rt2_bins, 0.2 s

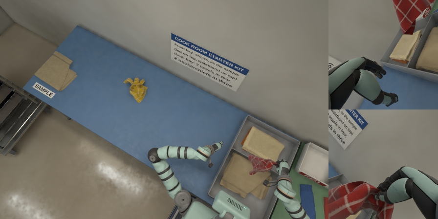R 557 -100 422, 36 6 -93, 92 16 37, 0, tips 13 31 105, 18 44 106, 4 44 107. L 506 199 223, 16 -7 -98, -91 39 -17, 48, tips 13 -9 105, 18 -70 105, 4 -70 105. Base. Camera 113 296 1707, 28 20 -94, 54 -84 -2

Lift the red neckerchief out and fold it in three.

0 128 128 128 128 128 128 255 128 128 128 128 128 128 128 128 128 128 128 128 128 128 128 101 128 128 128 128 128 128 128 128 128 128 128 128
